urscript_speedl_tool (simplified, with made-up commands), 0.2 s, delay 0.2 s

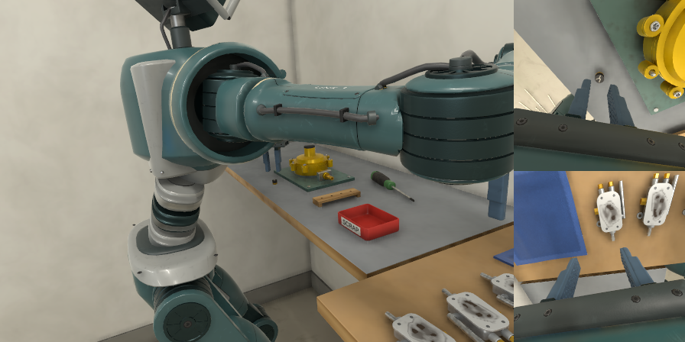R 366 249 503, 0 100 0, -90 0 -44, 60. L 16 323 1098, 1 100 -1, 91 -1 -41, 26. Base. Camera 380, -3 29 96, 99 11 0

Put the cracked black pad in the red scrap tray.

right: speedl(in_tool([0.000, 0.000, 0.000, 0.00, 0.00, 0.00]), a=5)
right: rq_move(115)
left: speedl(in_tool([0.002, 0.000, 0.072, 0.00, 0.00, 0.00]), a=5)
left: rq_move(194)
set_base([0.000, 0.000, 0.00])
